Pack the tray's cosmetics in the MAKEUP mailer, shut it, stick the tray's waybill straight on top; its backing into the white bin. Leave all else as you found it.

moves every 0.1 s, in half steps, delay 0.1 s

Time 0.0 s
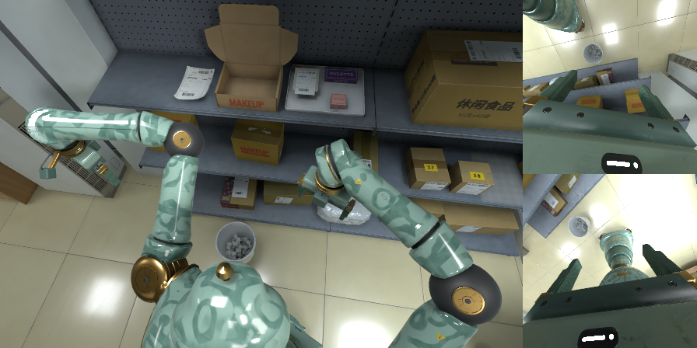C561 R529675321500600499584500446110e572623263 L376669347499600501416499555110e447632346

hold
L499500497
L500500493497500501500
L500498486493500500500
R499498497 L500498478487500501500e498512506
L500498468483502503500e498520511
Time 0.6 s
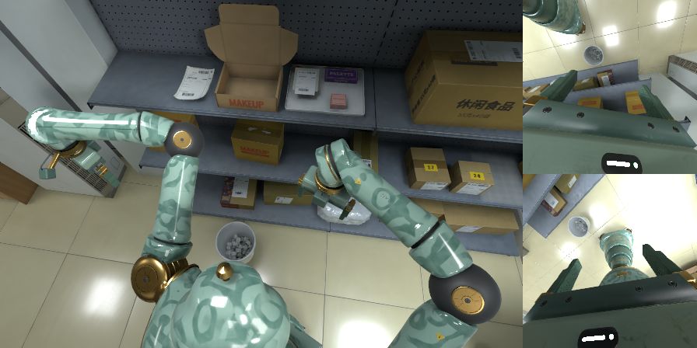C561 R530675321500600499584500446110e572623263 L376669345499600497416501555110e447633346

L500494461479502503500e498520511
L503492453474500502500e498522511
L504488447470500501500e497528512
L507482440466498501500e494530513
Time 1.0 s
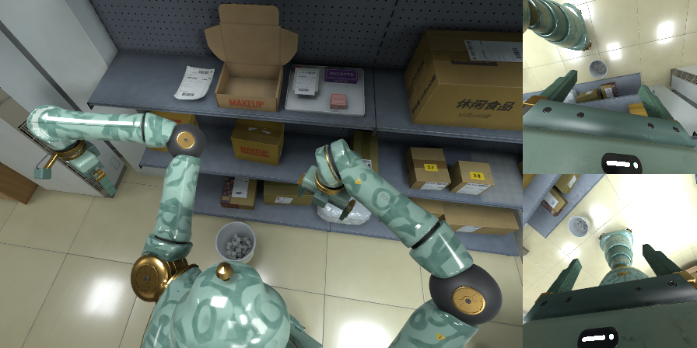C561 R529675321500600499584500446110e572623263 L377668336497598479417509554110e446638349

L512476436462496498500e495534514
L519468433460494499500e494542515
L525460432455492498500e493542514
L532452435453488497500e493548514
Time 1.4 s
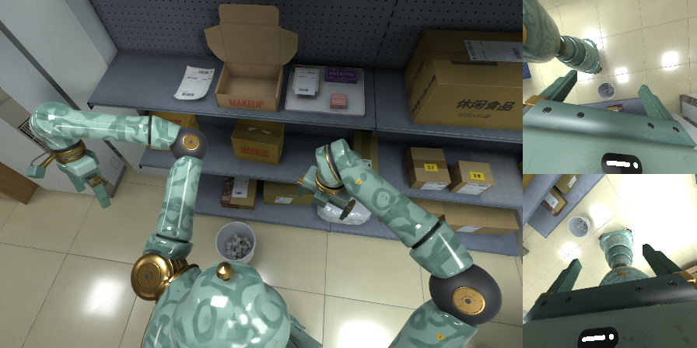C561 R529675321500600499584500446110e572623263 L379663324498590456415522548110e446645351

L543444440453484494500e485550514
L552440448453480494500e487554513
L563434458452476496500e488558511
L576430470452472496500e484560509
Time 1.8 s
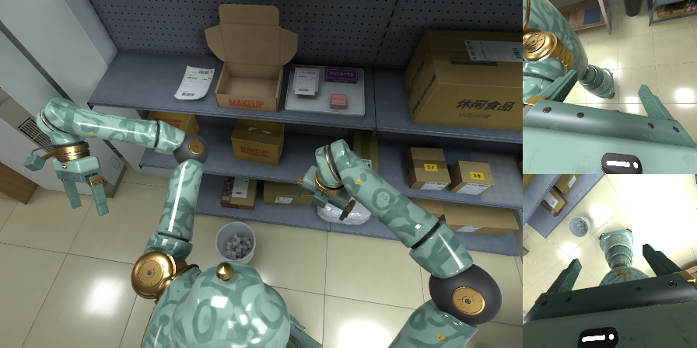C561 R529675321500600499584500446110e572623263 L389652311507569428412538528110e444655354

L586432481460472492500e481558506
L584440490475478483500e475546505
L573452496493488476500e469530503
L562462498506496470500e467518502
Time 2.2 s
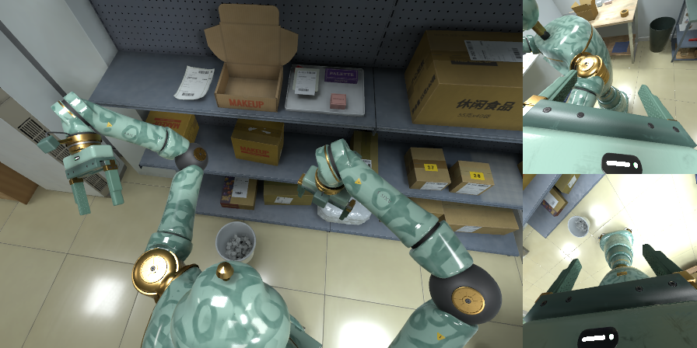C561 R529675321500600499584500446110e572623263 L407638307525546415412548500110e440667355

L560468500513498467500e467514502
L563476504515500467500e466514501
L566482509519502469500e464514500
L570488511524504473500e467510499
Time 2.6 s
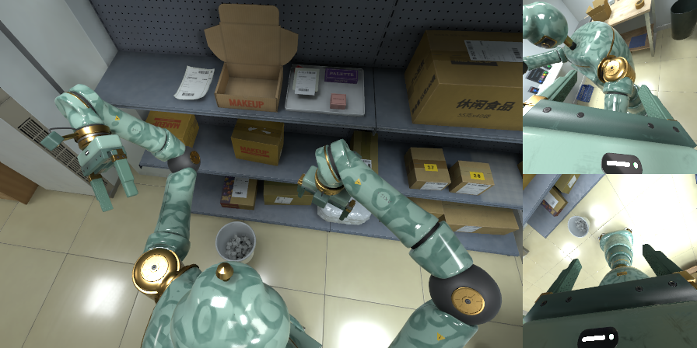C561 R529675321500600499584500446110e572623263 L420631307536545418425566503110e433670356

L578498510529506476500e470506499
L592506507532510485500e477500499
L606512507531510497500e486490500
L613522509530508506500
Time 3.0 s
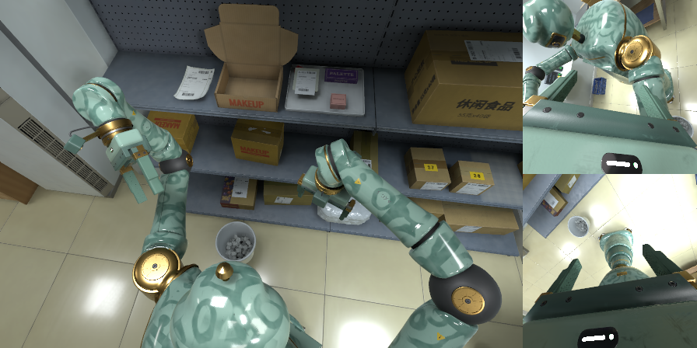C561 R529675321500600499584500446110e572623263 L438630309540555426437575522110e427672356

L606532512527502514500
L602534514521490522500
L599532514516472533500
L595534517514462536500e508458498
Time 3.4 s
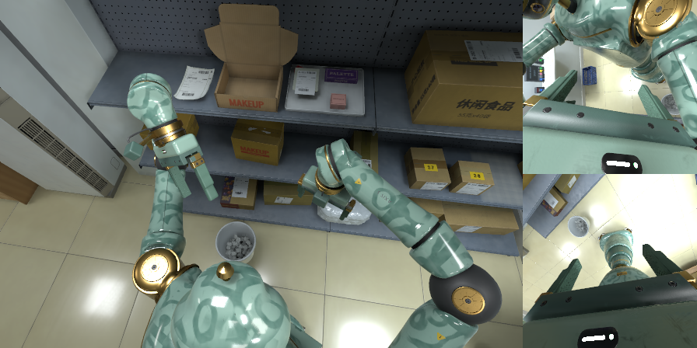C561 R529675321500600499584500446110e572623263 L464638312530574440427559535110e427664356

L589538522517458536500e502454497
L577544529519458532500e505458496
L566548535520458531500e505466496
L555550540521460526500e503464495
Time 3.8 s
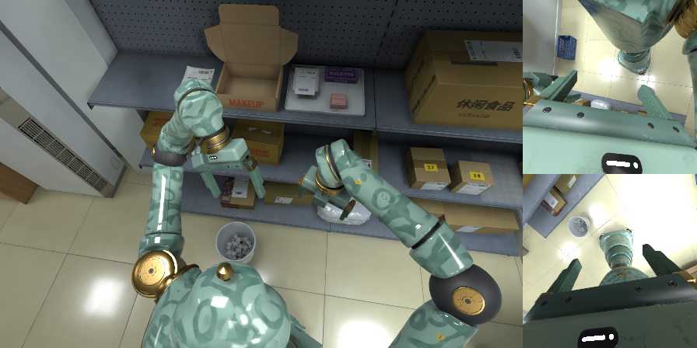C561 R530675321500600499584500446110e572623263 L483647318523588459407532516110e428656355

L547550542522460525500e500466493
L537548545523462523500e502470494
L528544548523466520500e500470493
L518542548524468519500e500472493
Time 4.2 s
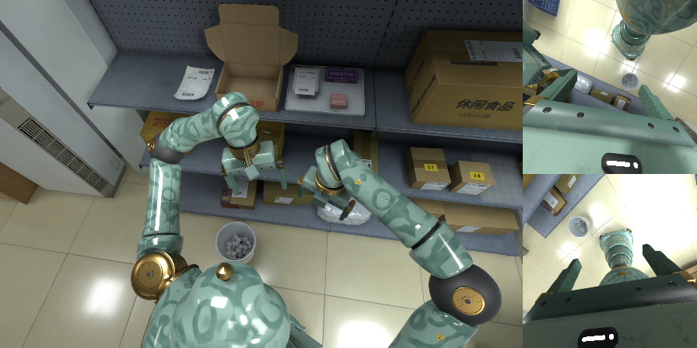C561 R530675321500600499584500446110e572623263 L492659327514597480401513492110e428649353

L511538548523470516500e497476493
L506534545520472514500e497478493
L501530544520476514500e495480494
L498526542518480512500e496484495
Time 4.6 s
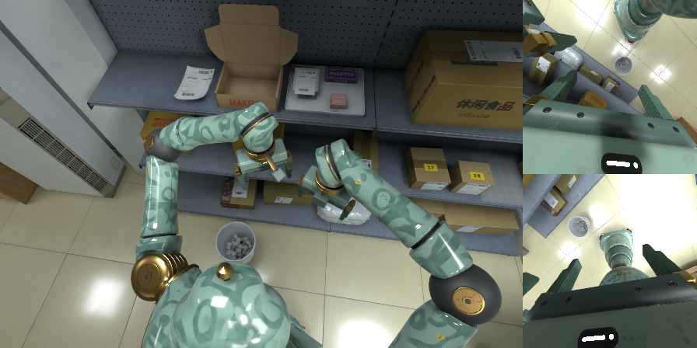C561 R529675321500600499584500446110e572623263 L494667337505600496404504473110e428645352

L497522537516482509500e495482494
L494516530514484507500e496486495
L493512524513488506500e498490496
L494510520508490506500
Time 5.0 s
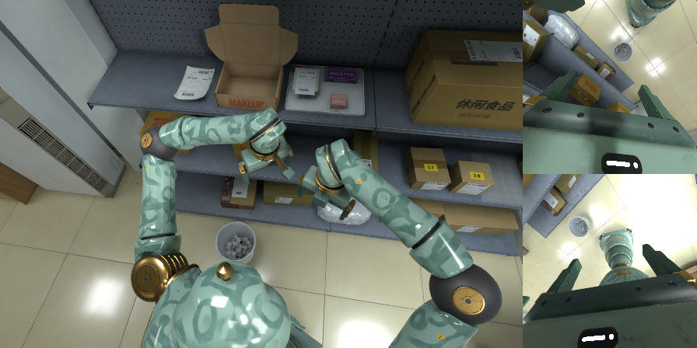C561 R529675321500600499584500446110e572623263 L493672345497600508408501460110e427641351

L497506515507492505500
L497502508
hold
L498500499
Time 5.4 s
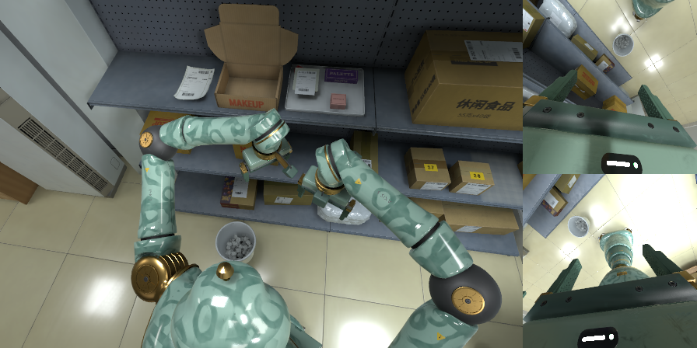C561 R530675321500600499584500446110e572623263 L492673349493599513411500455110e427640351

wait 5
L499498497
hold
hold
hold
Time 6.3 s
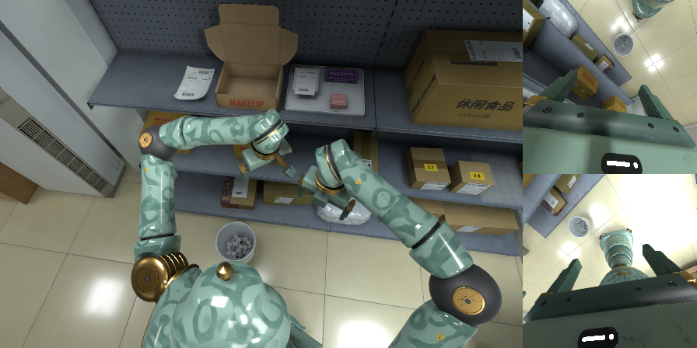C561 R530675321500600499584500446110e572623263 L492673349493599513411500455110e427640351

B501500501
B503499502
R500500500 B506498503
B509498504
B512497506
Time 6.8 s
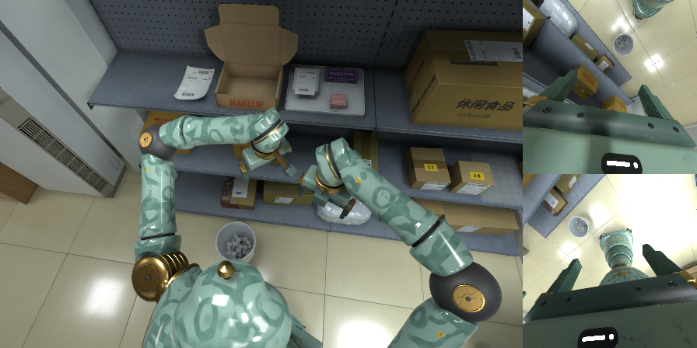C561 R530675322500600499584500446110e573623264 L493673350493599513411500455110e428640351

B514497507
B516496508
B519496509
B521495510
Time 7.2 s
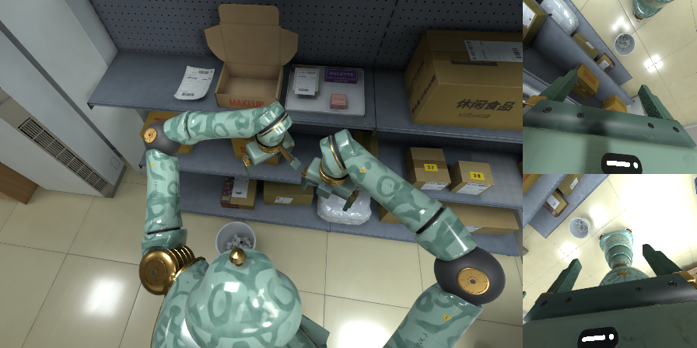C561 R533675329500600499586500449110e578623273 L495673355493599513412500453110e430640356

B522495511
B523494512
B525494513
B526494513
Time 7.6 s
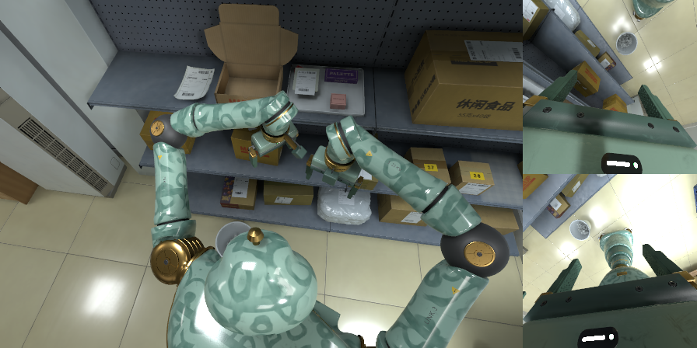C561 R537675338500600499587500452110e584623284 L498673363492599513414500450110e434640362

B527494513
B527494513
B527494513
B526494513
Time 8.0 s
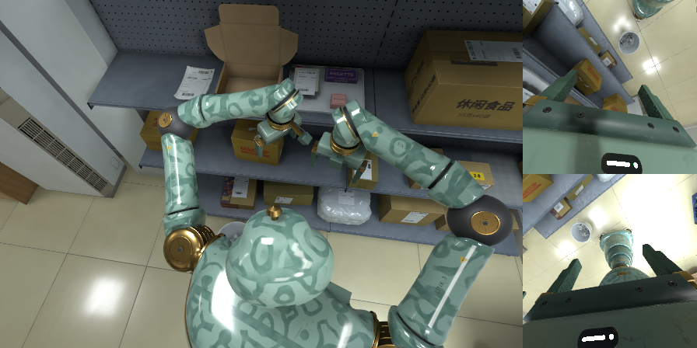C561 R542675349500600499589500455110e591623297 L502673373492599512416500446110e437640368

B526494514
B525494513
B525494512
B523494511
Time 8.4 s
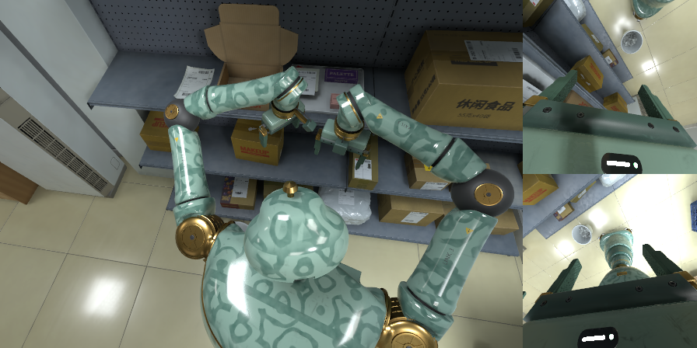C561 R545675360500600499591500459110e596623309 L505673381491599512418500443110e440640375

B521495510
B519496510
B517496509
B514496507
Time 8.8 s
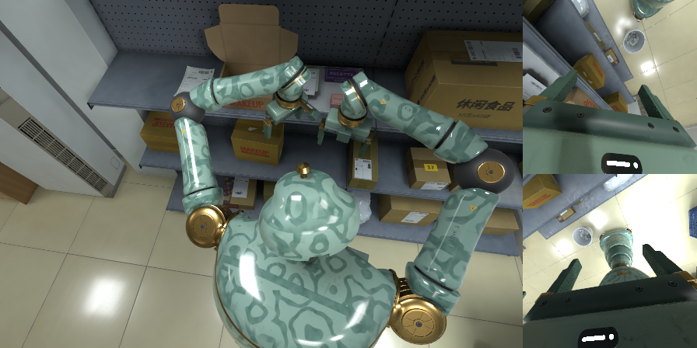C561 R548675368500600499592500462110e600623319 L507673389491599512420500440110e442640380

B512497506
B510498505
B507498503
B504499502
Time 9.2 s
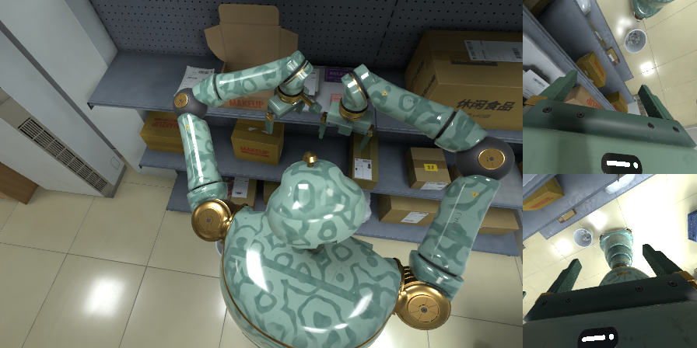C561 R550675373500600499593500463110e603623324 L508673393491599511421500439110e444640382

hold
B502499501
B504498502
B507497504
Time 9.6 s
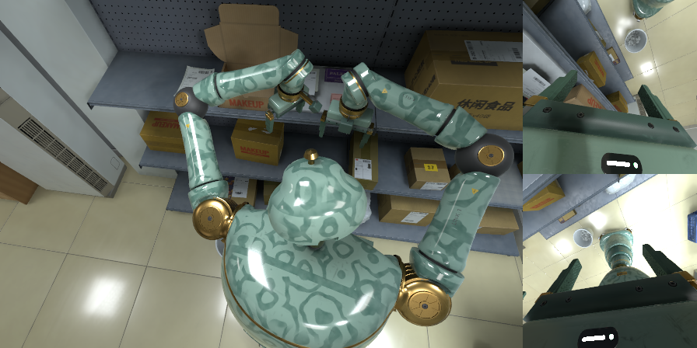C561 R550675374500600499593500464110e603623325 L508673393491599511421500439110e444640383

B509496505
B511494506
B514493507
B516492509
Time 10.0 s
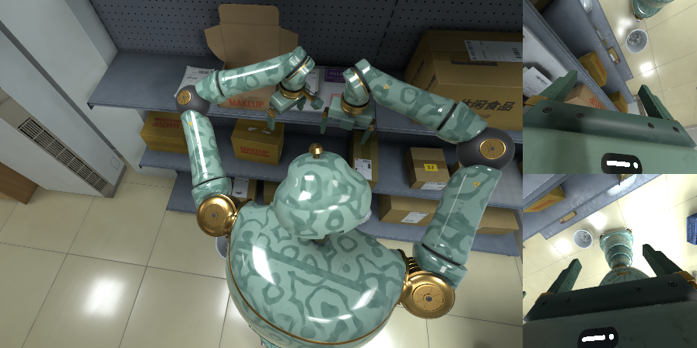C561 R551675377500600499594500465110e605623329 L509673396491599511422500437110e445640385

B518491510
B520491511
B522490512
B523489513
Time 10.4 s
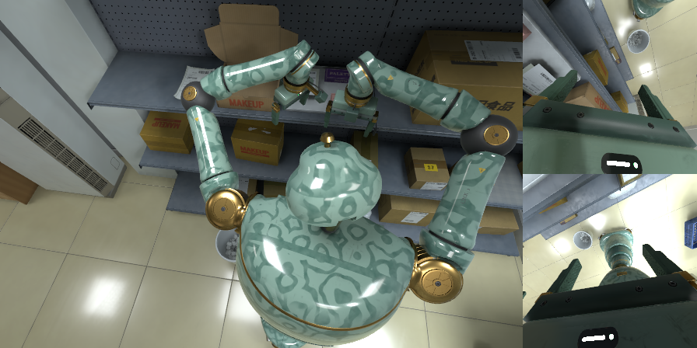C561 R555675385500600499595500468110e611623340 L513673403490599511424500435110e449640390

B525488514
B526488514
B526488514
B527487515
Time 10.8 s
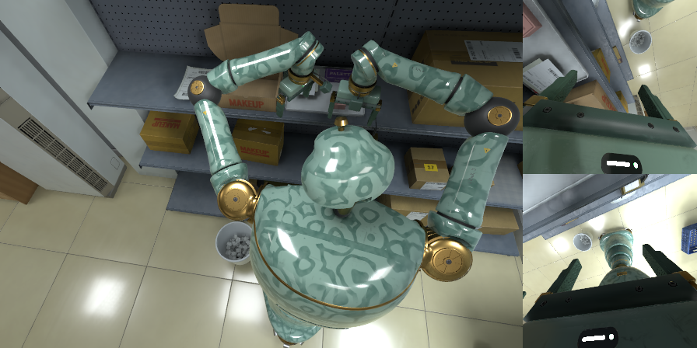C561 R560675396500600499596500472110e618623353 L516673411490599511427500432110e454640395

B527487515
B527487515
B527487514
B526487514
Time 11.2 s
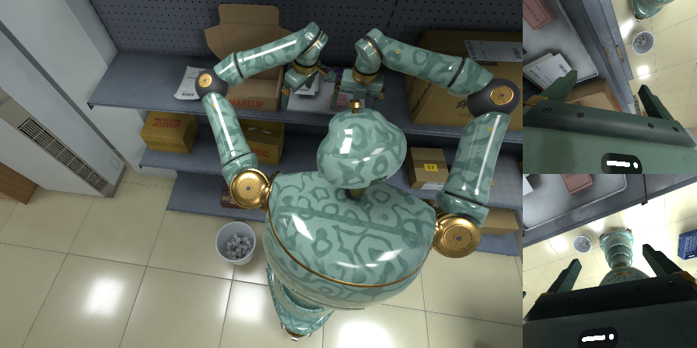C561 R564675407500600499597500477110e624623367 L520673420489599510430500428110e458640401

B526488514
B525488514
B524489513
B522489512
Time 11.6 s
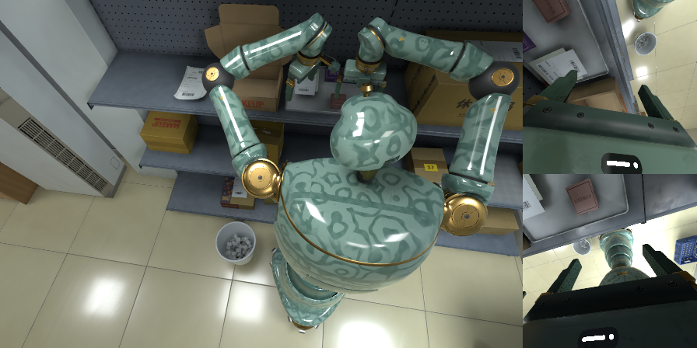C561 R567675417500600499598500481110e629623380 L523673429489599510433500425110e462640407

B521490512
B519491511
B517492509
B514493508
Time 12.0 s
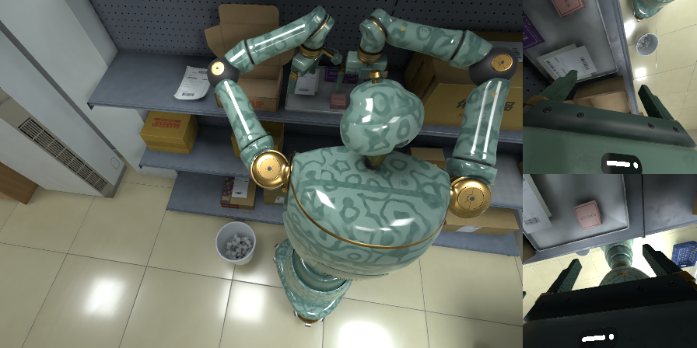C561 R570675425500600499599500484110e632623388 L525673435489599509436500423110e464640411

B512494507
B510495505
B508497504
B505498503
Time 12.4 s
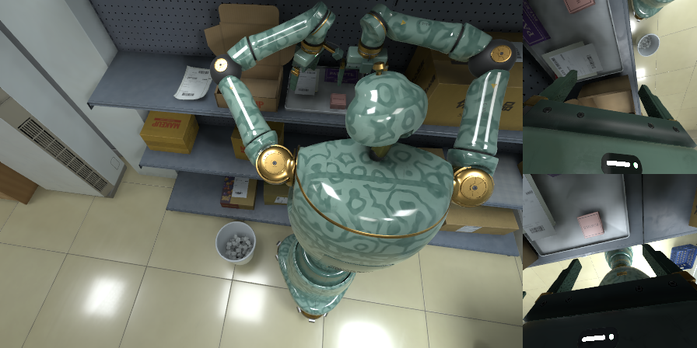C561 R571675430500600499599500486110e634623395 L526673440488599509437500422110e466640414

hold
hold
R528498473
R555500451
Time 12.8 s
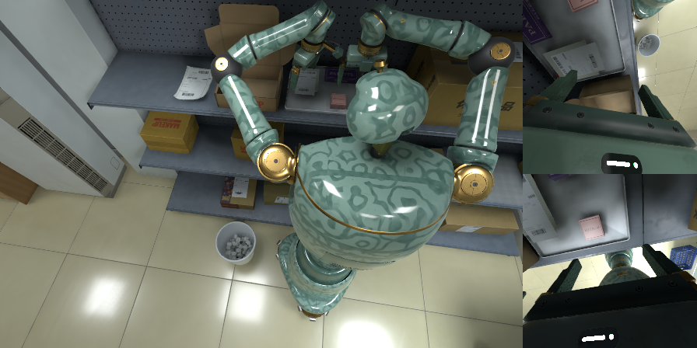C561 R571675431500600499599500487110e634623396 L526673441488599509438500422110e466640415

R568500443
R568498443 L508502498500498500491
R567498441 L533518501498484496500
R566500443 L564536502497472493487
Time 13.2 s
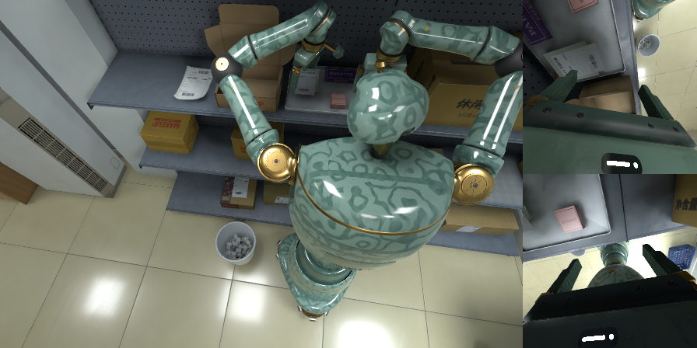C561 R586675418500600500599500487110e654623388 L527674441489599508440500420101e468642417

R563500446 L581544505496466492500
R557500452 L583546506497464491492
R537498467 L580544504497466491500
R517498482 L578544503497466491491
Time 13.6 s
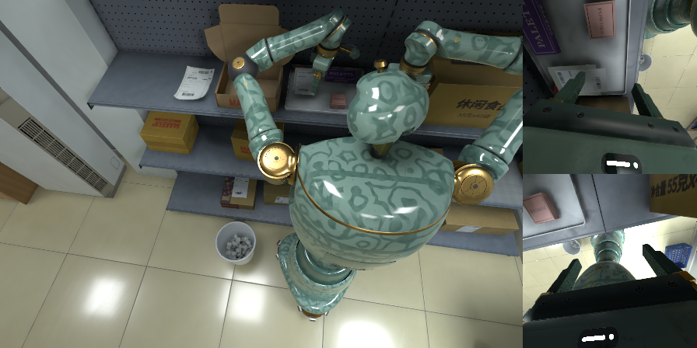C561 R599675408499600500599501487110e666624380 L545684442493600503462500407084e482651424

R505500493 L577544504497466491500
L570540504497470491500
L547524503500480493500
L519508501501492496500
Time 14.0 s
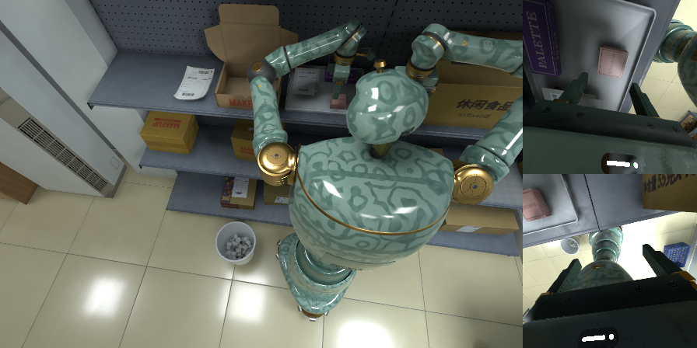C561 R600675407500600499599500487110e667624379 L559692442498600500483500401075e492658428

L503500499
L498500499500500500500
L500500500
hold
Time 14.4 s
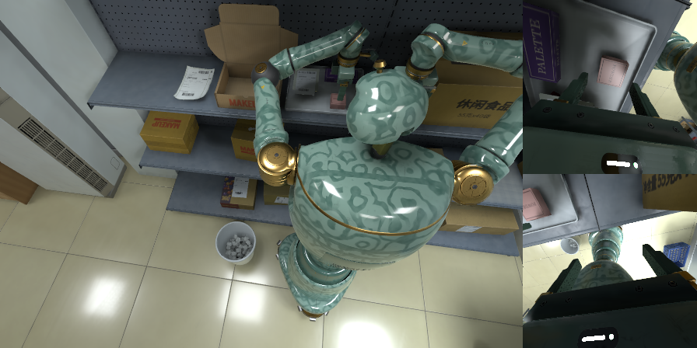C561 R600675406500600499599500487110e667624379 L562693442500600500487500401075e494659428

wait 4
L498498499
hold
hold
L500500500
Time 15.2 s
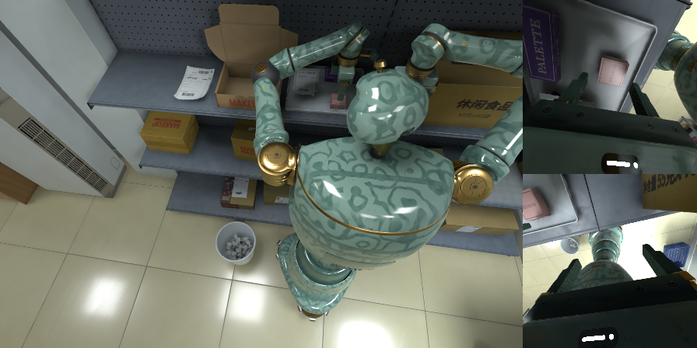C561 R600675406500600499599500487110e667624379 L562693442500600500487500401075e494659428

L501520498
L501556496500502500500
L498568496
L498552499
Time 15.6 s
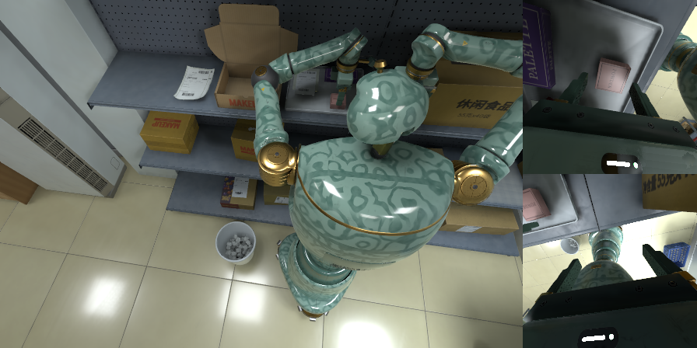C561 R600675406500600499599500487110e667624379 L562703442500600500486500401075e493666428

L498530499
L499512497
hold
hold
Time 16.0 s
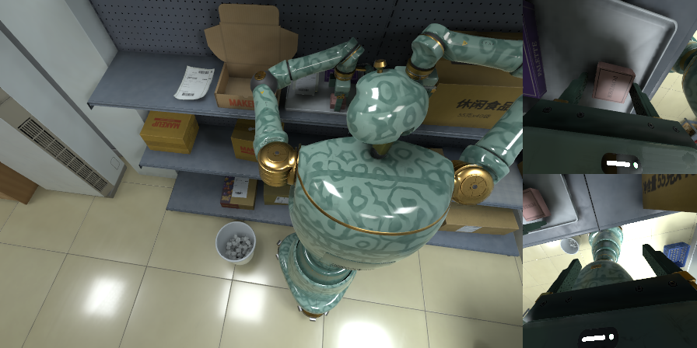C561 R600675406500600499599500487110e667624379 L562707442500600500486500401075e492668428

L501498498500500500477
hold
hold
L500500500
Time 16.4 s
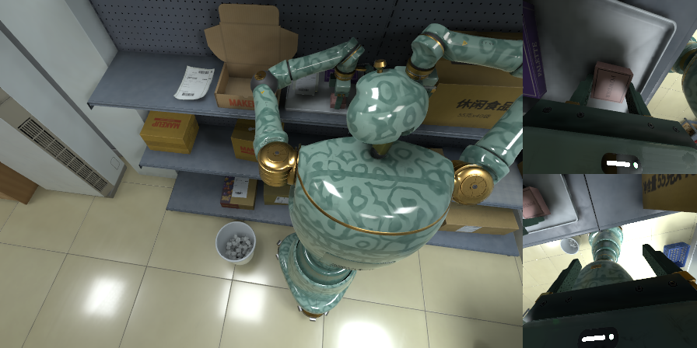C561 R600675406500600499599500487110e667624379 L562707442500600500486500401055e492668428

hold
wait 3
L498462499
L493426500
L469422503501502498500
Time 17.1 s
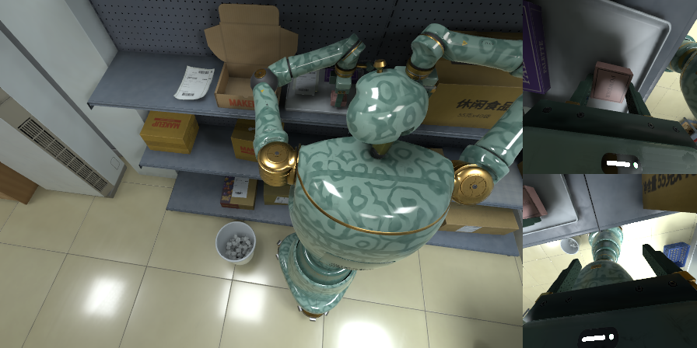C561 R600675407500600499599500487110e667624379 L561702442500600500486500401055e492666428

L441436508
L421454514
L412470515e433484481
L408480517
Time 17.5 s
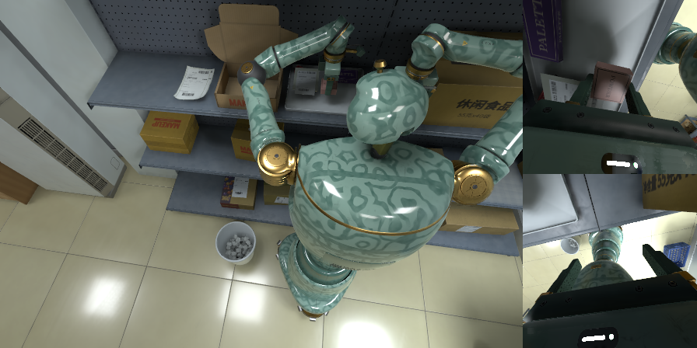C561 R600675406500600499599500487110e667624379 L548689444501600500485500401055e483656426

L407484516
L407488516
L407490516
L407492516
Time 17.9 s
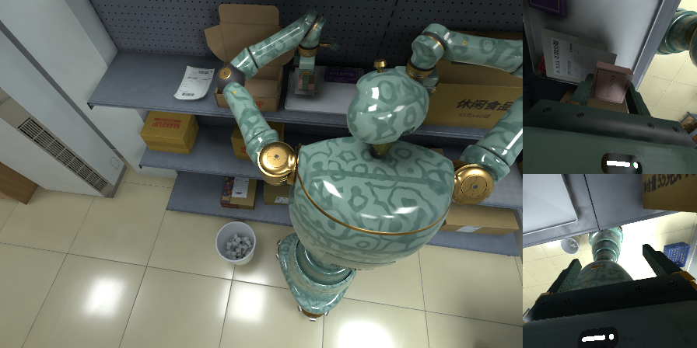C561 R600675406500600499599500487110e667624379 L525686449501600500485500401055e463654417

L405492518
L405494518
L408496517e456500465
L412498515501502503500e459504465
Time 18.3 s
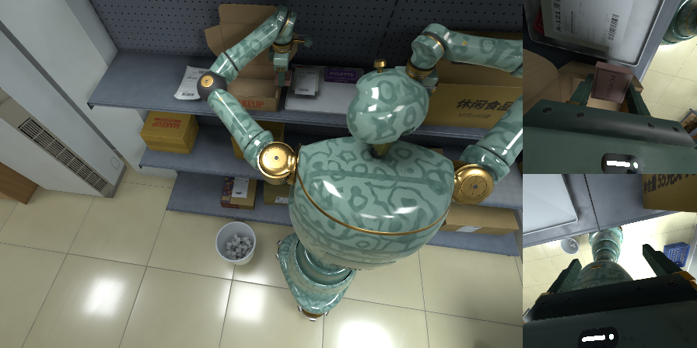C561 R600675406500600499599500487110e667624379 L504685453501600500485500401055e451653409

L419498515
L447498510
L476498503
hold
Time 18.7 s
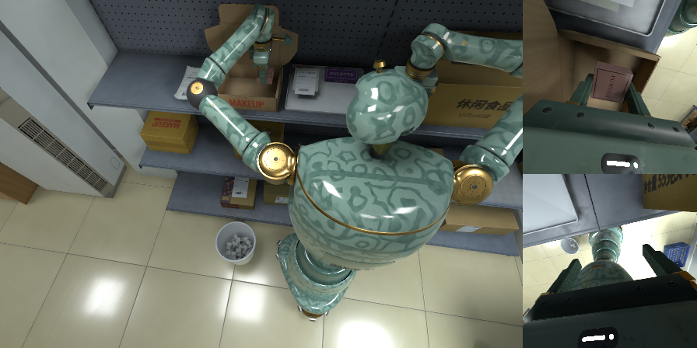C561 R600675406500600499599500487110e667624379 L492685455500600500484500401055e446653404

hold
hold
hold
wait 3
L503500499
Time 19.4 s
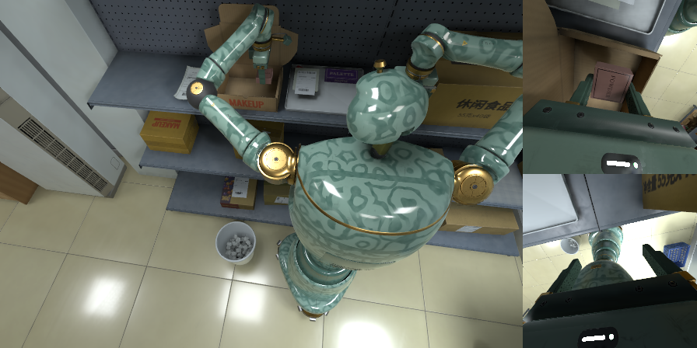C561 R600675406500600499599500487110e667624379 L492685456500600500484500401055e446653404

hold
hold
hold
L498532499500498500500
L498566499
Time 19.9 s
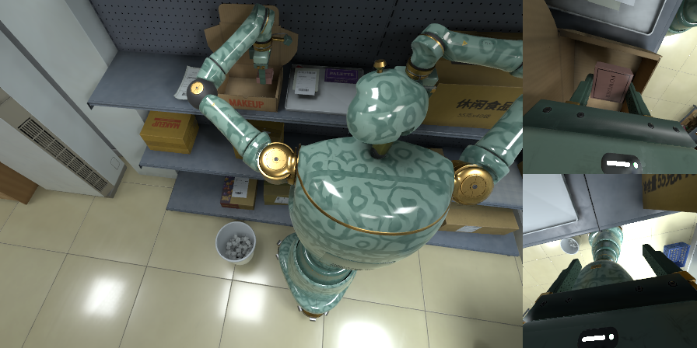C561 R600675406500600499599500487110e667624379 L492685456500600500484500401055e446653404

L498578499
L498574499
L501554498
L501534498
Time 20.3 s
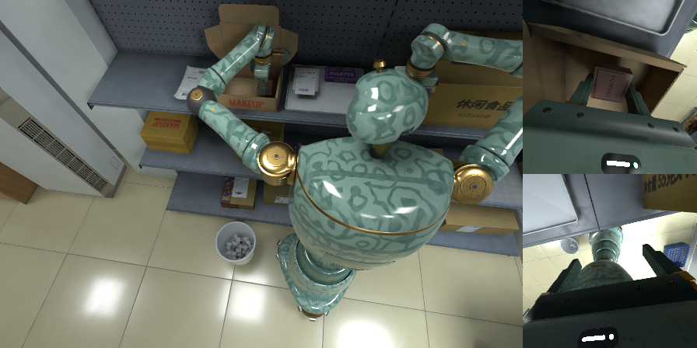C561 R600675407500600499599500487110e667624379 L492701456500600500485500401055e444661403

L500522500
L498516499500500500514
L499510497
hold
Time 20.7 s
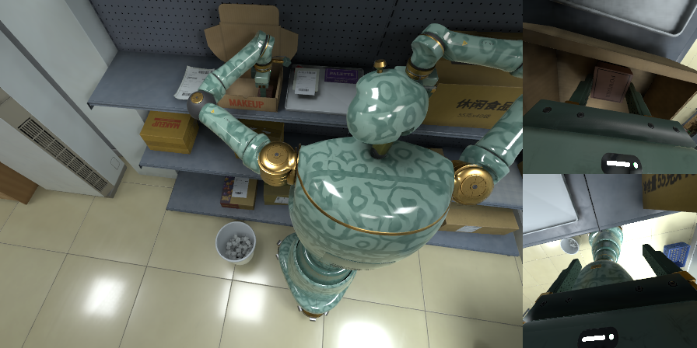C561 R600675406500600499599500487110e667624379 L492707456500600500485500401068e443664403

hold
hold
L500498500
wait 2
L501454498
L504410498
